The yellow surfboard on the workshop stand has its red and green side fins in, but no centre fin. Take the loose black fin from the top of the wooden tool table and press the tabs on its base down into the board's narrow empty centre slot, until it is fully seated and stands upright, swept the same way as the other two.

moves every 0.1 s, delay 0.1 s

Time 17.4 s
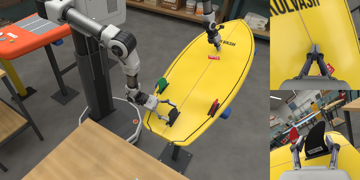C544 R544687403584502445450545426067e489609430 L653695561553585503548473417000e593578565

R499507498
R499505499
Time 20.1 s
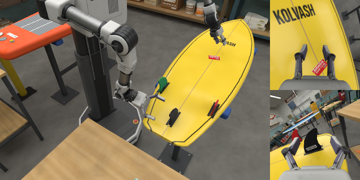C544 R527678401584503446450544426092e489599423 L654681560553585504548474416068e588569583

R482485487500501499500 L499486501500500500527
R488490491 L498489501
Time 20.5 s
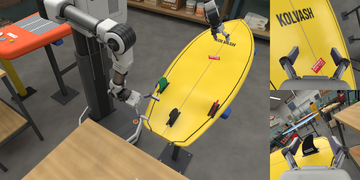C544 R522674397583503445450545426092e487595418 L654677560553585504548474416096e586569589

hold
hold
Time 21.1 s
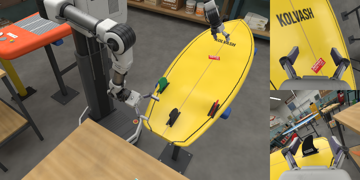C544 R522674397583503445450545426092e487595418 L654677560553585504548474416096e586569589

hold
L498498501
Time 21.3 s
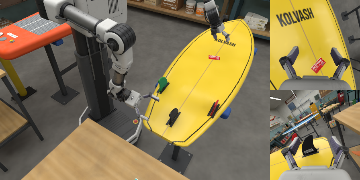C544 R522674397583503445450545426092e487595418 L654677561553585504548474416096e586569589

hold
hold
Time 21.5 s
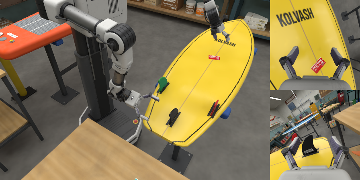C544 R522674397583503445450545426092e487595418 L654677561553585504548474416096e585569589

done
